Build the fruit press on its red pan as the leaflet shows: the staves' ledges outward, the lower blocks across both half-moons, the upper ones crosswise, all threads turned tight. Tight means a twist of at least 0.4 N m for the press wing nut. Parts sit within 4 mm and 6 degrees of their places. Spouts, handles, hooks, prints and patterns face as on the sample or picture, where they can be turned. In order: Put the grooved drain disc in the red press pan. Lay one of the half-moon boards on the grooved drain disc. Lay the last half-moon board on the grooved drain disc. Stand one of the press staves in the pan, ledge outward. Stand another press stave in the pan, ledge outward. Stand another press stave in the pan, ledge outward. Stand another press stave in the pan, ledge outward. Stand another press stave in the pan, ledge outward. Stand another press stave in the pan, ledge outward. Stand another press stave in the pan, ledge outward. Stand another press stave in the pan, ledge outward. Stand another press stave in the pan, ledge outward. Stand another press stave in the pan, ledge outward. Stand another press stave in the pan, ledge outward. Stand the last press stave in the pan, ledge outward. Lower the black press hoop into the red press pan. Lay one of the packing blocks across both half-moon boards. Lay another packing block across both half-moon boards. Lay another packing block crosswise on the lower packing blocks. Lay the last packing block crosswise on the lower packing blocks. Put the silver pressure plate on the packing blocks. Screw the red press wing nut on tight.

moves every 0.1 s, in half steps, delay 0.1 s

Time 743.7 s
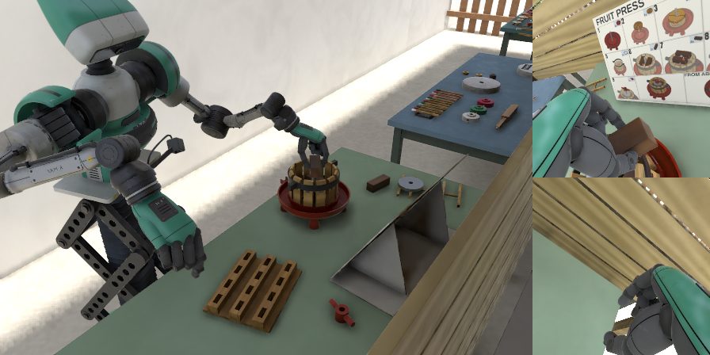C531 R463635402499600500578501437023t515520624i515573625m506543574r490540566l478539560e362608423 L536673560511599488402513513017t515475624i516432625m507455563r490458556l478458551e454666626

L510492540498556500500e492470563
L510498538498556500500
L510502538500556500500
L511504534498552500500
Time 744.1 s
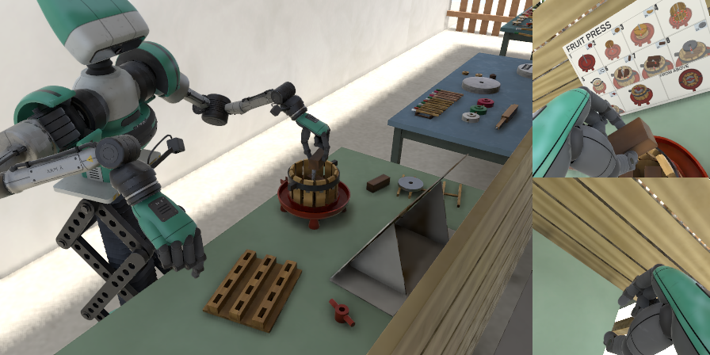C531 R463635402499600500578501437023t515520624i515573625m506543574r490540566l478539560e362608423 L538673568506599485415513551017t515475624i516432625m507455563r490458556l478458551e453660637

L510506528498548500500
L507508521498538500500
L504506515500528500500
L503504509500516500500
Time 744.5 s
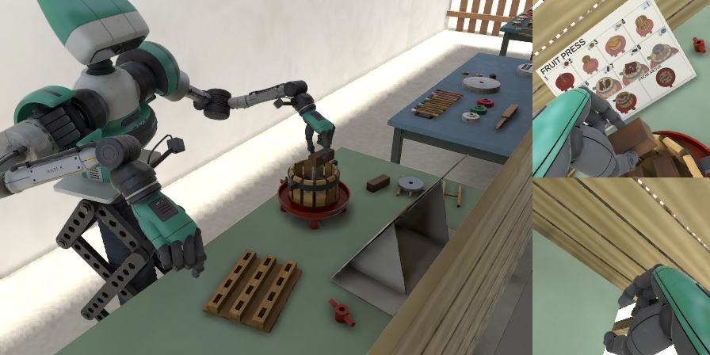C531 R464635402499600500578501437023t515520624i515573625m506543574r490540566l478539560e362608423 L539674573502599483432514572017t515475624i516432625m507455563r490458556l478458551e454657639

hold
hold
hold
Lt502488497r500499500
hold
